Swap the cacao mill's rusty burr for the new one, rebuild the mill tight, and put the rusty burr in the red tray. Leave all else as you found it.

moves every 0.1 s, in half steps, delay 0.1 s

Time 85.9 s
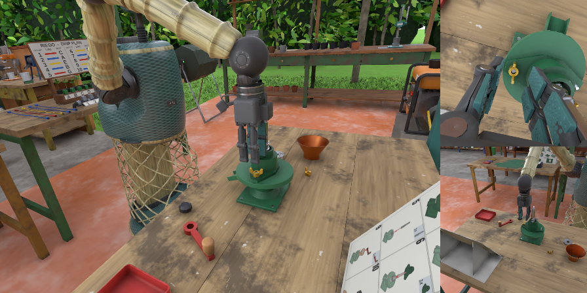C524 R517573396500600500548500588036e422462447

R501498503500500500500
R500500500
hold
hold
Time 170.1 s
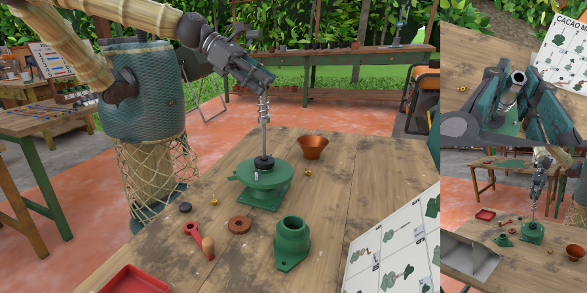C524 R526532409573557462453500411021e371460436

R501504503
R499502502
hold
hold
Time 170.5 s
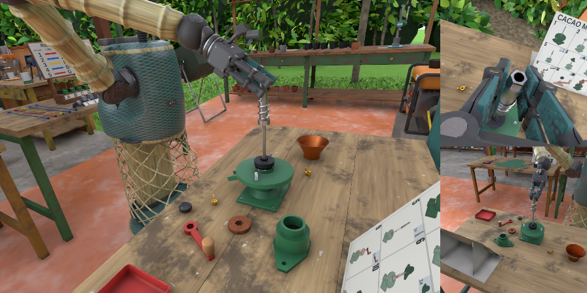C524 R526533409573557462453500411021e371460436

hold
R501516503
R501538503
R502556501e509534471
R501566503e508544464
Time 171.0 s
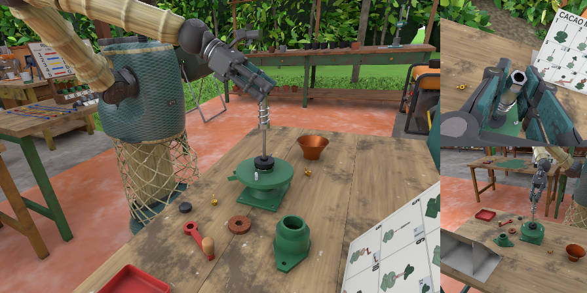C524 R527537409573557462453500412021e372462435

R499568502e510548465
R500566504e509546467
R500554504
R500540504
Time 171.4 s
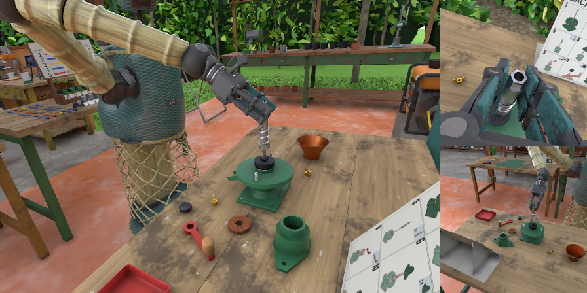C524 R527553409573557461453500412021e374472427

R500518504
hold
hold
hold
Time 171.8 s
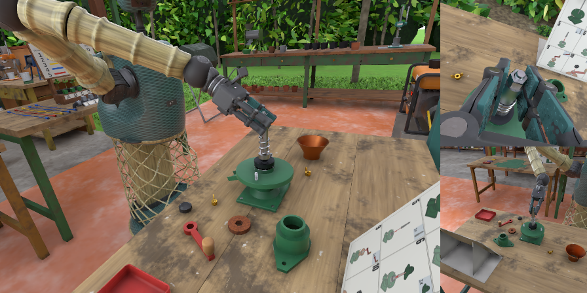C524 R527558409573557462453500412021e376475425

R500498504
hold
R499500506500498500500
R497500505500496500500
R499500506500498500500
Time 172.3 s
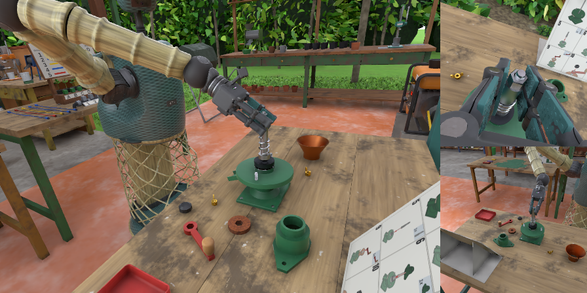C524 R527559409573557462454500411021e375476424

R503498504500504500500
R503498504
R500498504
R498502504500498500500
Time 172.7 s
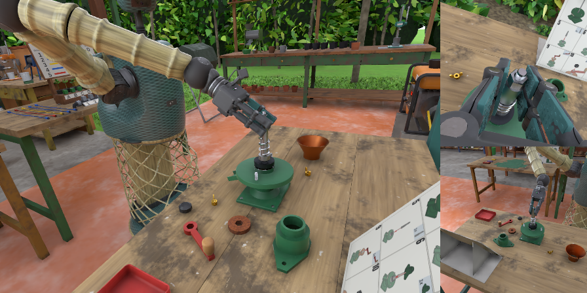C524 R527559409572557461453500412021e376476424

R499506502
R499506502
R499506502
R499506502
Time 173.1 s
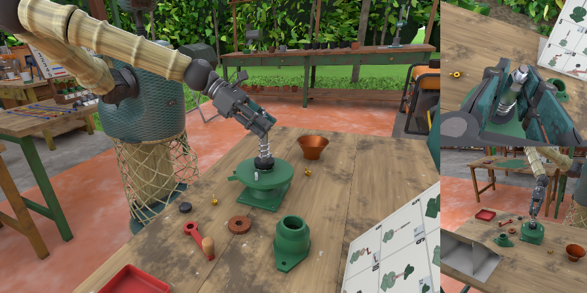C524 R527561409573557461453500412021e376477423

hold
hold
R500498500500500500500
hold
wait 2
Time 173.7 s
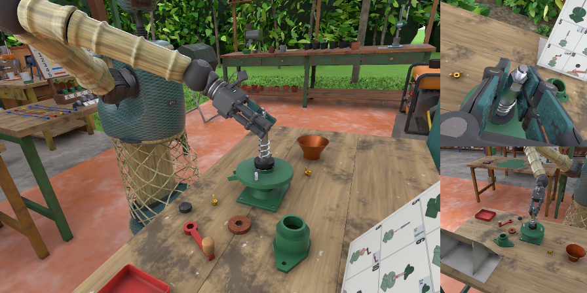C524 R527561409573556461453500412021e376477423

R502500501500500500516
hold
hold
R499500502
hold
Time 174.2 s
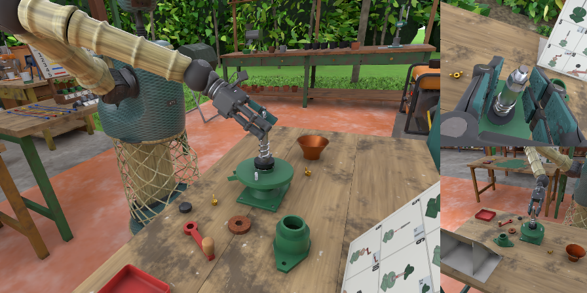C524 R527561409573556461453500412038e376477423

hold
R488490507
R473478516501500503500
R458464522
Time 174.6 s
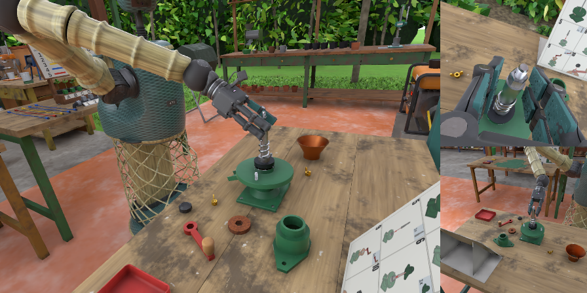C524 R526560409573557461453500412038e374477424

R454456522500500500540
R456474503500500500540e447494508
R463498480500500500540
R467524449500500500529
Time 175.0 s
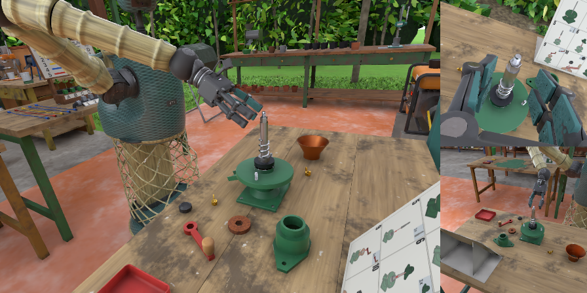C524 R516553413573557462453500411066e364472427

R466544428
R464556412e466546475
R469562403e477550474
R492566401e505548471
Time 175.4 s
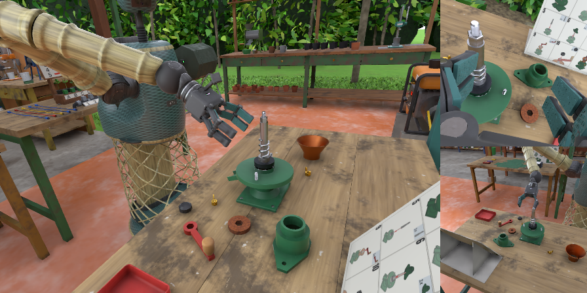C524 R508561398573557462454500411095e356480423

R520570408e536546471
R547572416500502500500e566546469
R562572426e581550470
R563566437e579550474
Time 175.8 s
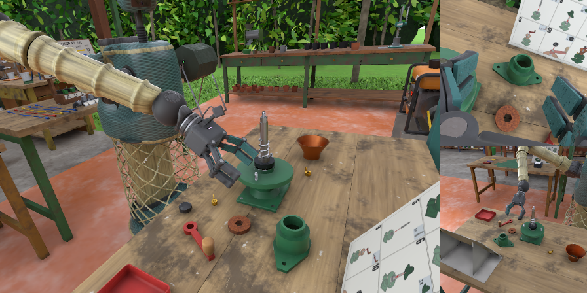C524 R511577377573557462453500411095e364490417

R555560446e568550479
R540544462e549540486
R526528477500500500500e529530490
R515510492e514516493
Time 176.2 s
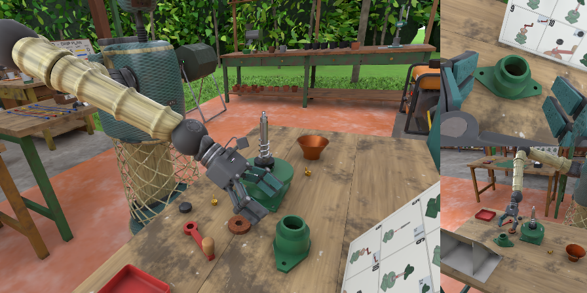C524 R523591364572557462453500412095e379499413

Re502508496
R501498503
hold
hold
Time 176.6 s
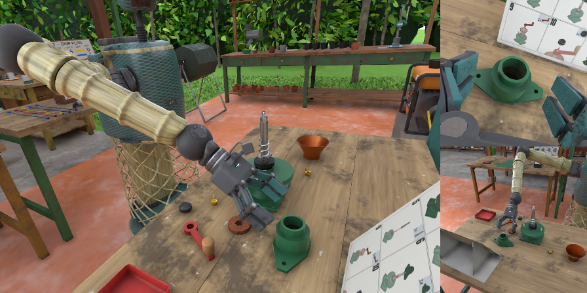C524 R524592363572558462453500412095e381501412

hold
hold
R501498503
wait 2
R514510493
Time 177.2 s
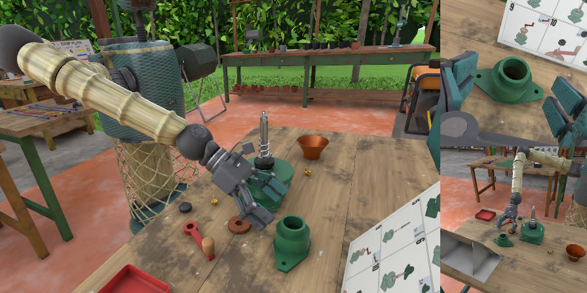C524 R525592363572558462453500412095e381501412

R529524485
R538536481
R537536482
R532530484
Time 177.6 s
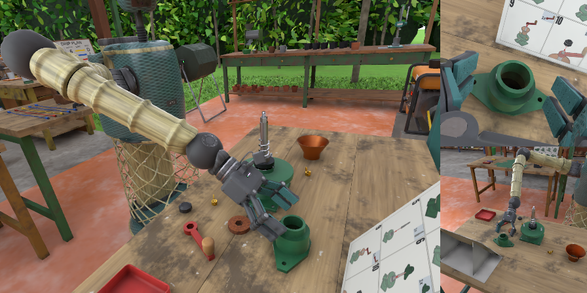C524 R532599359572558462453500412095e390506411

R527522486
R516512494
R505502498
hold
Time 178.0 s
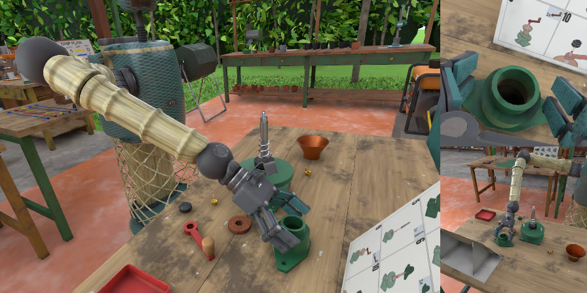C524 R536602357572558462453500412095e394509411

R499498502500500500460
R499500502500500500460
R499500502500500500460
R500500500500500500460
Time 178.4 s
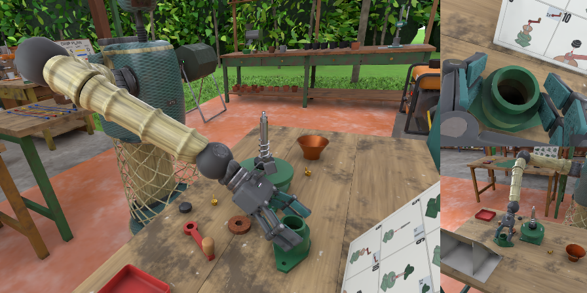C524 R535602357572558462453500412071e394509411

R502500501500500500490
R502500501500500500490
R502500501500500500490
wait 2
R501480503
R500456509
R499420526
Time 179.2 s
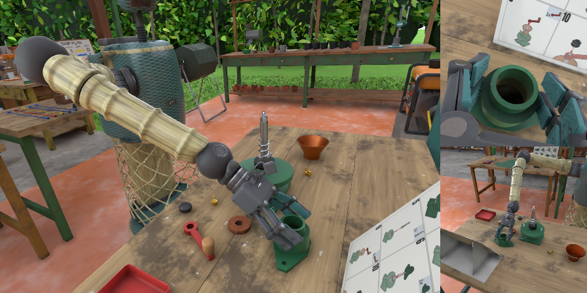C524 R535602357572558462453500412071e394508411

R494392546
R491378556
R491376556
R493376556
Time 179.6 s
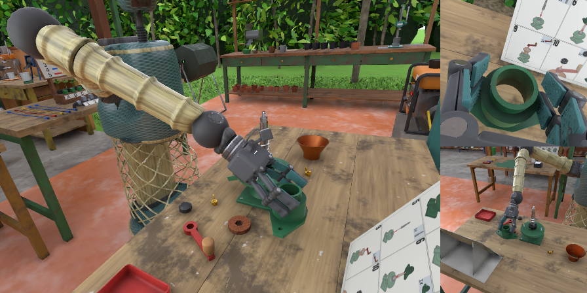C524 R534582365572558462453500412071e392490418

R492374558e491390569
R491374560e495388580
R489376559e508380599
R491382565e514380615
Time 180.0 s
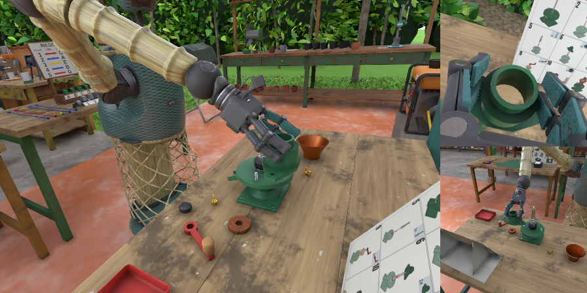C524 R532556378572558462453501412071e390466433

R490388571e506396612
R487408583e476434573
R483436592e459458545
R484472583e463482518
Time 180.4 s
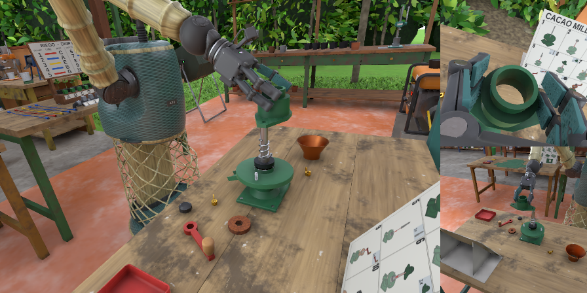C524 R530534393572558462453500412071e388445453

R491498569
R496532545500500500500
R498560519
R498578504
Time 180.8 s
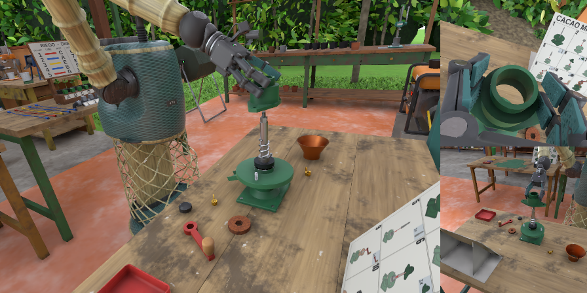C524 R528534408572558461453500412071e382445453

R497584501
R498582504e495582422
R500582504e499582428
R499584502e506576441
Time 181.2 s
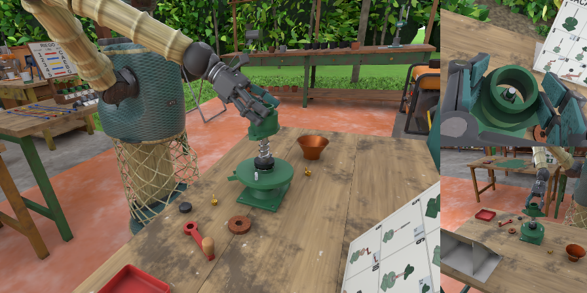C524 R528553408572558461452500412071e381460436

R499580502e508570451
R498564504e507556461
R496546503e506540474
R498520504e503520488
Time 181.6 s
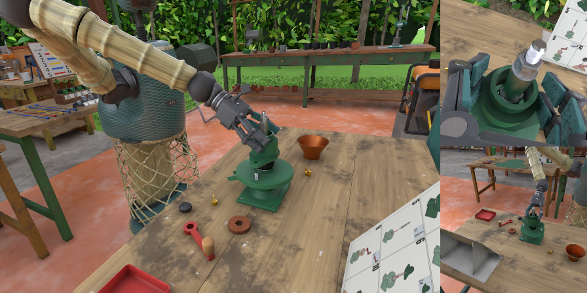C524 R528572408572558461453500412071e383478423

R498504504e501506498
Re501496503
hold
hold
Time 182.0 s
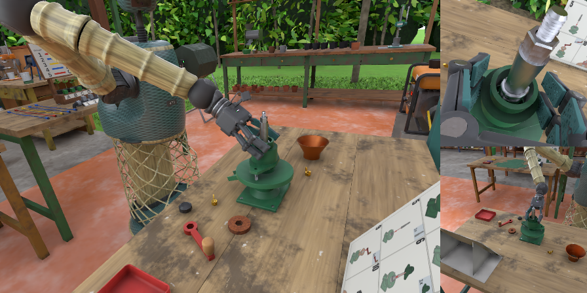C524 R528574408572558461453500412071e383478423

R499498502
hold
R496500503
R496504503
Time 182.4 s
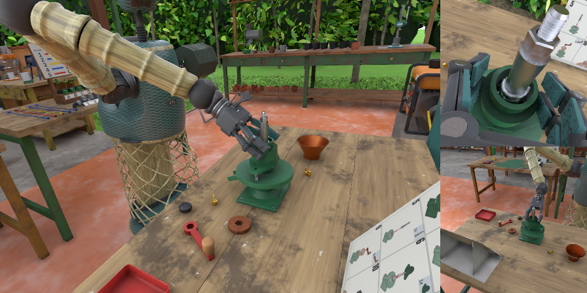C524 R528574408572558462453500412071e383478423

R499506502
R499506502
R499506502
R499506502
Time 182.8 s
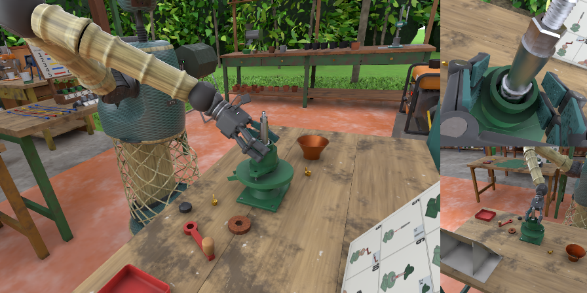C524 R527577408572558462453500412071e384480422

R499504502
R498504504
R498504504
R499504502
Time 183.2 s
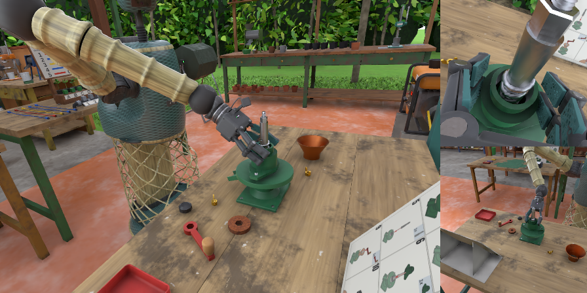C524 R527579408572558462453500412071e384482421

R499506502
R501506503
R500506504
R498506504
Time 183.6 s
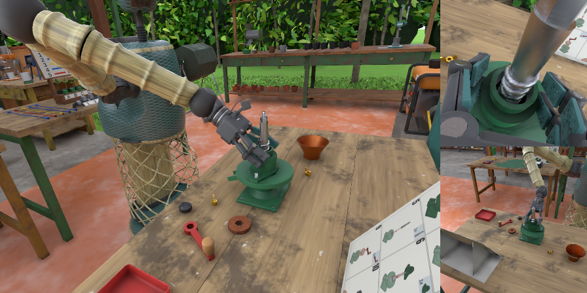C524 R527581408572558462453500412071e384483420

hold
R499496502500500500500
hold
hold
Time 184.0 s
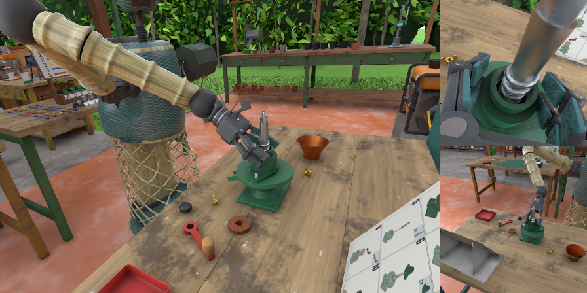C524 R527581408572557461453500412071e384484420

hold
hold
hold
R501500503500500500514
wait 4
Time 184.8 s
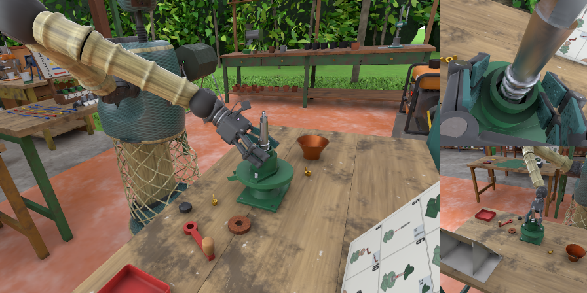C524 R527581408572557461453500412072e384484420

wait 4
R500498500
hold
hold
hold
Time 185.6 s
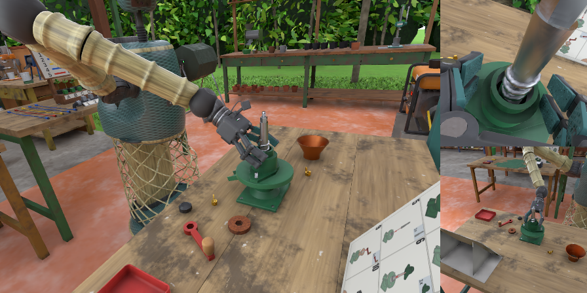C524 R527581408572557461453500412086e384484420

hold
hold
R500500500
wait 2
R485488508
R471476515
R456462523500502500500
R446460525504506506460
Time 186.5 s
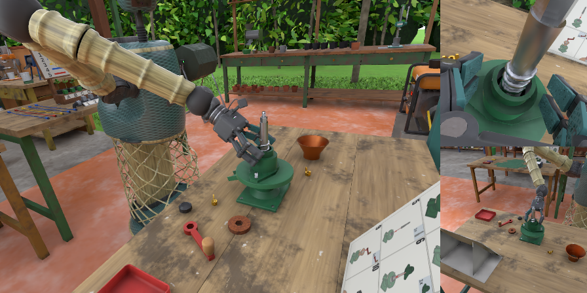C524 R524578410572557461453500412086e381482421

R439478515511520519460e490418553
R437498506519534529460e529398574
R442514497526540534465e544412570
R449520487529542532500e528466529
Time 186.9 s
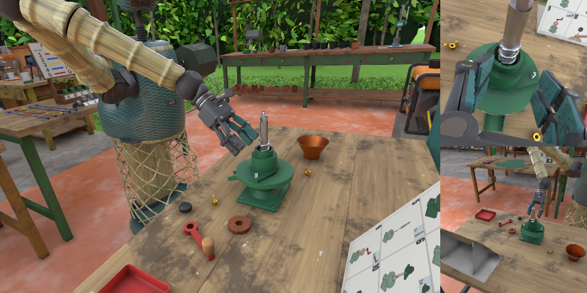C524 R511574413559568457441501419049e378467430

R451524483532544531500e504522482
R449534476536546531500e498552459
R448550466547554531500e509558458
R449562458554558530500e520562459
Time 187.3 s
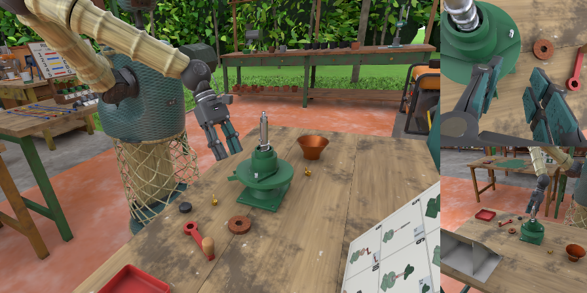C524 R500579409528588462418502443040e379468430

R459568456551552524500e518568458
R469570458541544515500
R481556471530530508500
R490534484518518504500
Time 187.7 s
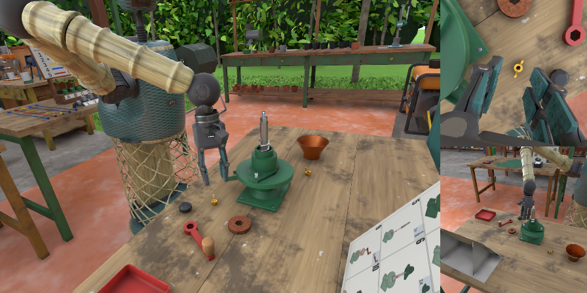C524 R490593400502600492402500479040e382482421

R495514493508508502500
hold
hold
R501502503500500500474
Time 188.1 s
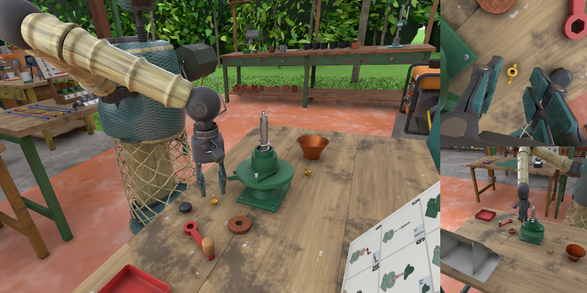C524 R489598398500600500401500488040e383487418

R502518501
R503536499
R503542499
R500536500498500499500
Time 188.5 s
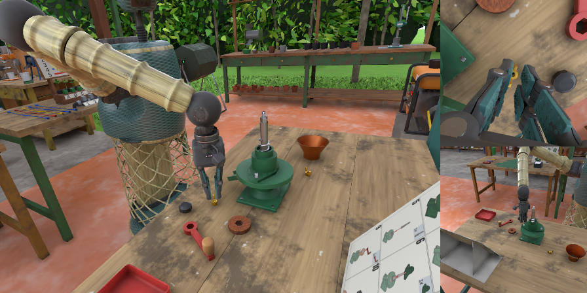C524 R489602398500600500401500488013e384488418

R499522502e503512495
hold
hold
R502496501500500500486
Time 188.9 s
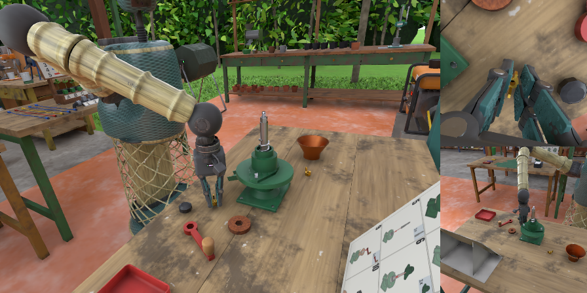C524 R489608398500600500401500488014e386491417

hold
hold
R500500500
hold
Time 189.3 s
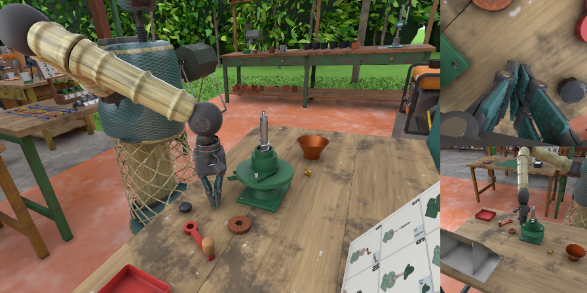C524 R489607398500600500401500488003e386490417

hold
R502480501
R506460501
R522436500
R542418496e518476513
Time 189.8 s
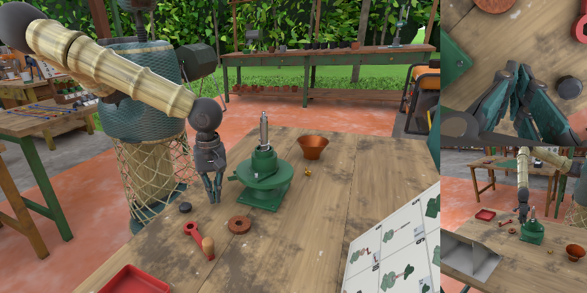C524 R490603398500600500401500488003e385489417

R559408493e534476516
R571408492e549476519
R579424491500502500500e564484519
R584444491e574496518
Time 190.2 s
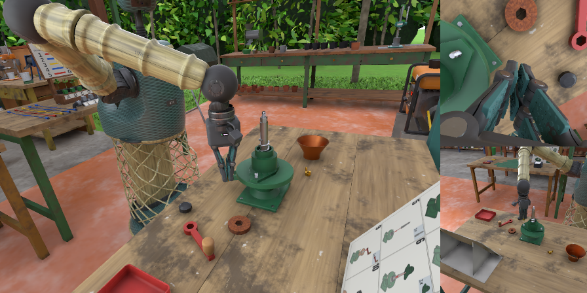C524 R502584396500600500401500488003e392483421

R575470492e566506514
R554492493e554510508
R531510495
R514522498
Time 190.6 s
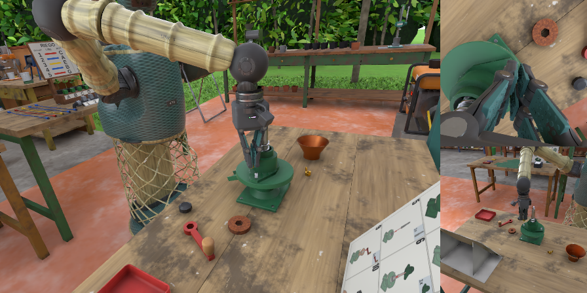C524 R517576394500600500401500488003e406484424

R504516500
R502504501
R499498502
hold
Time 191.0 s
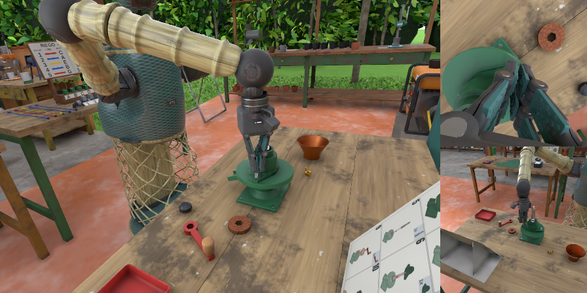C524 R519579394500600500401500488003e408485424

hold
R500504500
R500508500
R500508500
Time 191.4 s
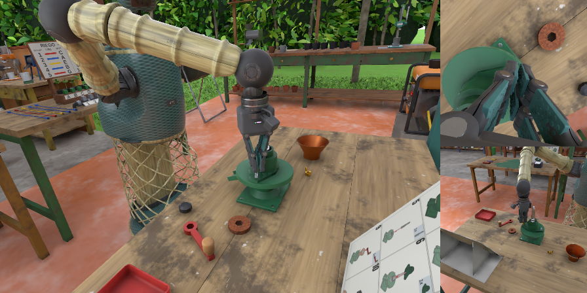C524 R519580394500600500401500488003e408485424

R503504499
R501502503
R498502504
R497502501
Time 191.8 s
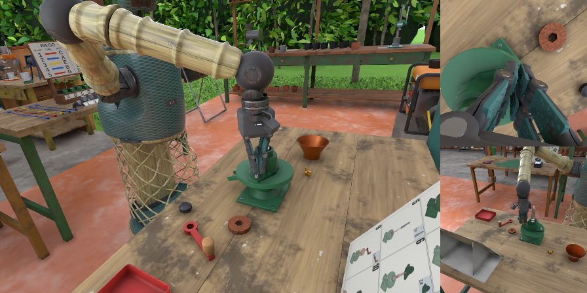C524 R519581394500600500401500488003e409486424

R499500497
R503500499
R504500502
R503504504
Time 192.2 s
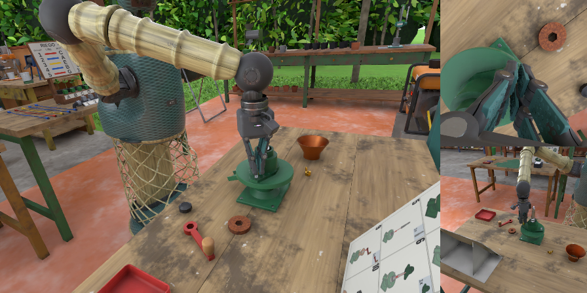C524 R519581394500600500401500488003e409486424

R501508503
R500512500
R498510499
R500500500
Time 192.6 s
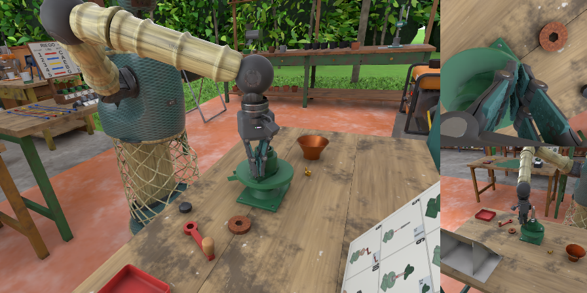C524 R519583394500600500401500488003e409486424

R502500501
hold
hold
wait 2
R500500500500540500500
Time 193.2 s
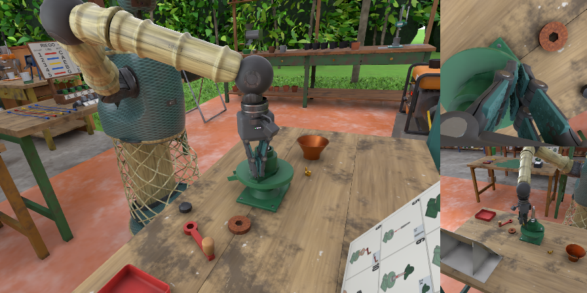C524 R519583394500600500401500488003e409486424

R497500501500578500500
R496500503500590500500
R496500503500590500500e515474520
R496500503500592500500
